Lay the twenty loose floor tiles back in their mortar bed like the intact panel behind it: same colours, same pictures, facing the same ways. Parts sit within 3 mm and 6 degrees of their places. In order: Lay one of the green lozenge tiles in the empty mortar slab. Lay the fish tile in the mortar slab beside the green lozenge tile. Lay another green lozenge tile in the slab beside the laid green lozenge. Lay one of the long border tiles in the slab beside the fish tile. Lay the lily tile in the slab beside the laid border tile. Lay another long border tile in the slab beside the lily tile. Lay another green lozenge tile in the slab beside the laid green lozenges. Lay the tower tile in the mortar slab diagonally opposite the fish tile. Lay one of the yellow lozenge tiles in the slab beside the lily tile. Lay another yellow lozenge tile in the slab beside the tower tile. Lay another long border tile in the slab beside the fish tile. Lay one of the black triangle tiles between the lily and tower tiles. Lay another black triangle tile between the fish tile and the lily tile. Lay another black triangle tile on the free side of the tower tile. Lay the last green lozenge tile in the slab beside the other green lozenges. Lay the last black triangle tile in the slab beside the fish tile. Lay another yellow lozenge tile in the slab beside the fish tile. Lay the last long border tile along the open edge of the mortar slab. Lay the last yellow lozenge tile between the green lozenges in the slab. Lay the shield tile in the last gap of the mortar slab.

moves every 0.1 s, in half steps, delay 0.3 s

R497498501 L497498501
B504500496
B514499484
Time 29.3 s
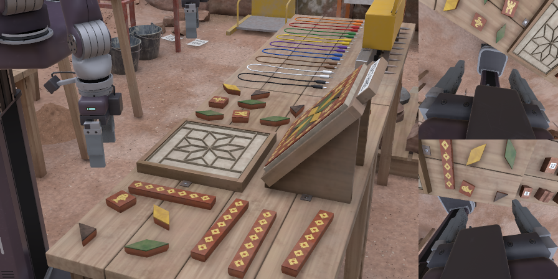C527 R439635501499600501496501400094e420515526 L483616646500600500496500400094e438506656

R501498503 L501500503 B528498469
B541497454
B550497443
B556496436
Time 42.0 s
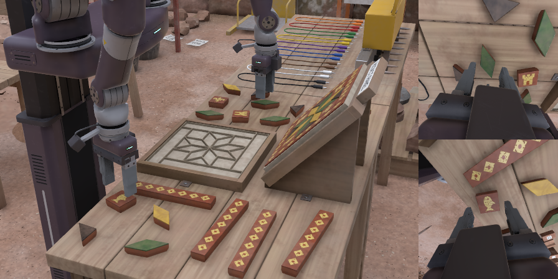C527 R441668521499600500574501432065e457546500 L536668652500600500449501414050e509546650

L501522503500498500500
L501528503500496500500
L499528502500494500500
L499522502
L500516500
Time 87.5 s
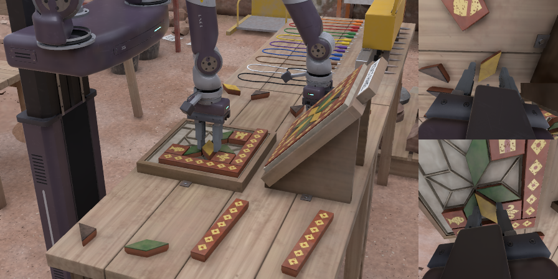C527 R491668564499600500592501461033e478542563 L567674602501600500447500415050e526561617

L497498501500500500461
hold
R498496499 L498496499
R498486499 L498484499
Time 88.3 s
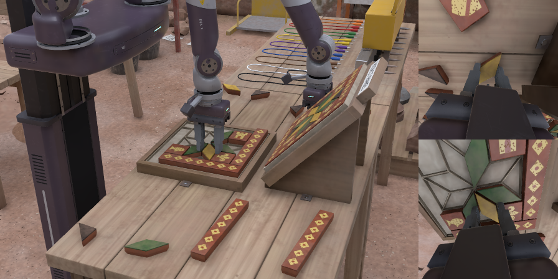C527 R491668564499600500592501461039e478542563 L567674602500600500447500415033e526562617

R501498418 L465458507500480500500
R503500398 L439464507502468501500
R504502380500502500500 L415468502502456501500
R503502372 L391478486502446501500
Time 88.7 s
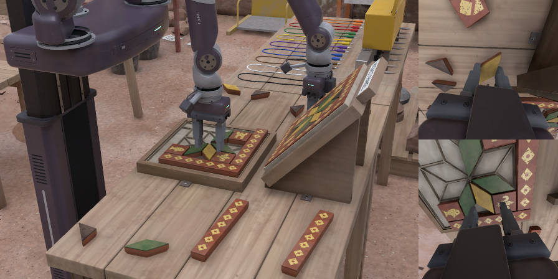C527 R491664557499600500592501460047e477539558 L565665602501600500449500414033e525553617

R501504371 L377488469502442501500
R503502372498502499500 L375496453499444502500
R504504370498504499500 L377502441499448502500
R504504370 L383508432499452502500
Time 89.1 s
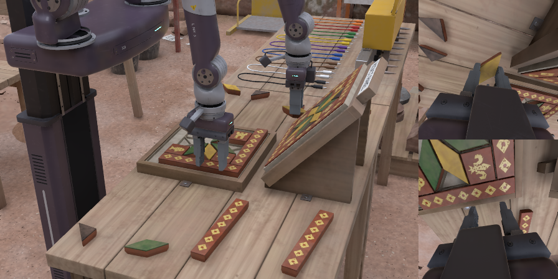C527 R492665535499600501591502459047e475540539 L550660602501600500476501403033e520540614

R504502374497502501500 L390510427500458500500
R504500385 L400510428498464499500
R503500398498502499500 L412508436497470501500
R503500425 L435506454497478501500
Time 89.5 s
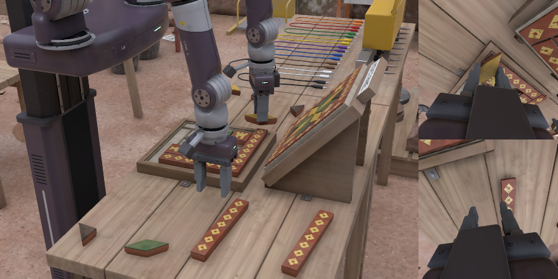C527 R493666508499600502591502458047e471544522 L525660590501600501514501401033e509535601

R502498453 L458504472499486502500
R502496479 L479502487
hold
hold
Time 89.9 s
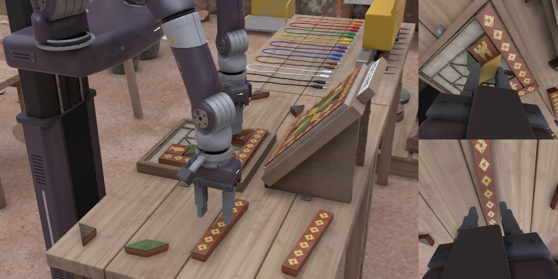C527 R494667487499600502590502457047e467550511 L507662577501600500535500406033e497536588

R499498502
hold
hold
R498498504
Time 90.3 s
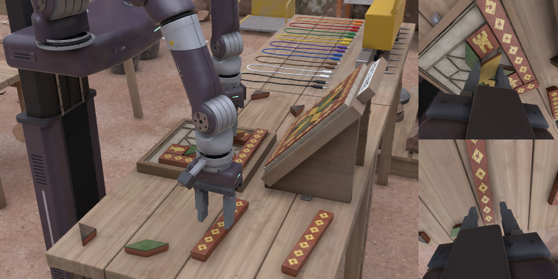C527 R494666485499600501590501457047e467550510 L505662575500600500538500407033e496536587

R500498506 L500500504
hold
hold
R499496502
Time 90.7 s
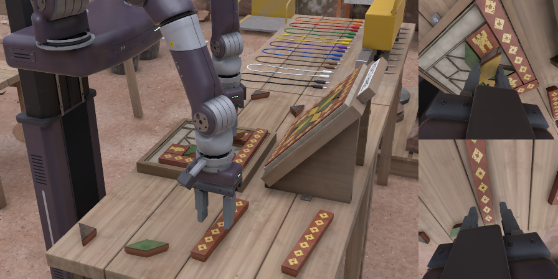C527 R494667484499600501590501457047e467550510 L505662575500600500538500407033e496536587

hold
R502504512500502500500 L497502501
R506520526500504500500 L497510501
R512532539498506499500 L499516502
R513538542 L501520503
